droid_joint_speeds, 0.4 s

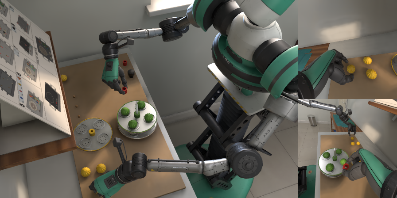R joints 14 38 -2 103 79 -89 -20, 411 -224 160, -30 29 -91, 70 72 -1, 7, tips 15 32 124, 16 61 125, 7 45 62, -10 42 56, -22 42 51. L joints 45 20 -46 66 36 -47 47, 640 80 71, 5 -42 -91, -99 -13 0, 28, tips 15 -17 124, 15 -76 126, 7 -44 74, -10 -41 66, -22 -39 59. Torso joints 377. Base. Camera 718 609 1152, -29 -57 -77, -89 45 0

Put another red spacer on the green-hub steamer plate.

[0.29, -0.16, -0.34, 0.25, -0.07, -0.10, 0.36, 1.00, 0.000, 0.000, 0.000, 0.000, 0.000, 0.000, 0.000, 0.000, 0.000, 0.000, 0.000, 0.000, 0.000, 0.000, 0.000, 0.00, 0.00, 0.00, 0.00, 0.00, 0.00, 0.00, 0.71, 0.000, 0.000, 0.000, 0.000, 0.000, 0.000, 0.000, 0.000, 0.000, 0.000, 0.000, 0.000, 0.000, 0.000, 0.000, 0.000, 0.000, 0.000, 0.000]
